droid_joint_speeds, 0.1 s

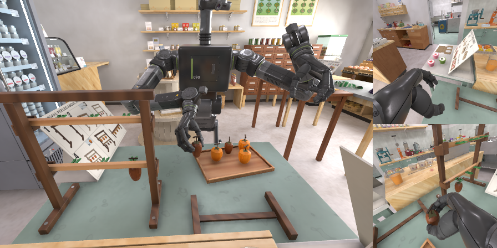R joints 58 25 -73 111 5 -90 136, 541 -29 156, 53 48 -70, 68 -74 0, 32, tips 15 22 125, 24 68 125, 6 69 125, -10 43 56, -22 42 51. L joints 59 51 -24 117 44 -103 87, 521 304 342, 36 -36 -86, -71 -71 0, 51, tips 15 -14 125, 24 -80 125, 6 -80 126, -10 -40 66, -21 -39 59. Torso joints 266. Base. Camera 1063 -20 491, -90 -7 -43, -8 100 -1

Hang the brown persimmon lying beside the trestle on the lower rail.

[-0.10, 0.54, 0.17, 0.33, 0.03, -0.08, 0.14, 0.82, 0.000, 0.000, 0.000, 0.000, 0.000, 0.000, 0.000, 0.000, 0.000, 0.000, 0.000, 0.000, 0.000, 0.000, 0.000, 0.02, 0.00, 0.00, 0.00, 0.01, -0.02, 0.00, 0.46, 0.000, 0.000, 0.000, 0.000, 0.000, 0.000, 0.000, 0.000, 0.000, 0.000, 0.000, 0.000, 0.000, 0.000, 0.000, -0.007, 0.000, 0.000, 0.00]
